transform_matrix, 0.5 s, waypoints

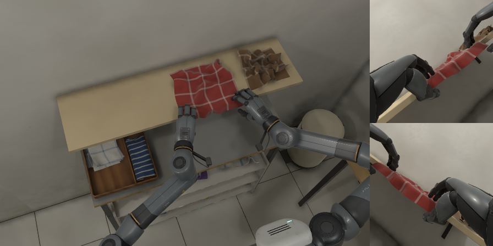R 623 -178 323, 74 24 -63, 60 20 77, 44, tips 17 17 123, 26 77 124, 6 77 124, -15 77 121. L 628 17 325, 70 -29 -65, -60 25 -76, 40, tips 17 -18 124, 26 -74 124, 6 -75 124, -15 -75 121. Base. Camera 18 291 1501, 44 -19 -88, -34 -94 3
right matrix: -0.314 0.600 0.735 0.623 0.949 0.200 0.242 -0.178 -0.001 0.774 -0.633 0.323; gripper: 0.044; thumb: 0.017 0.017 0.123; index: 0.026 0.077 0.124; middle: 0.006 0.077 0.124; ring: -0.015 0.077 0.121
left matrix: -0.384 -0.602 0.700 0.628 -0.923 0.252 -0.290 0.017 -0.002 -0.757 -0.653 0.325; gripper: 0.040; thumb: 0.017 -0.018 0.124; index: 0.026 -0.074 0.124; middle: 0.006 -0.075 0.124; ring: -0.015 -0.075 0.121
base: 0.000 0.000 0.000

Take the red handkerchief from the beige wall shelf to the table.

right matrix: -0.308 0.554 0.774 0.625 0.952 0.180 0.249 -0.176 -0.001 0.813 -0.583 0.323; gripper: 0.052; thumb: 0.017 0.012 0.123; index: 0.026 0.081 0.124; middle: 0.006 0.082 0.124; ring: -0.015 0.081 0.121
left matrix: -0.384 -0.600 0.701 0.630 -0.923 0.252 -0.291 0.016 -0.002 -0.759 -0.651 0.327; thumb: 0.017 -0.020 0.124; ring: -0.015 -0.073 0.120
base: 0.001 0.000 0.000
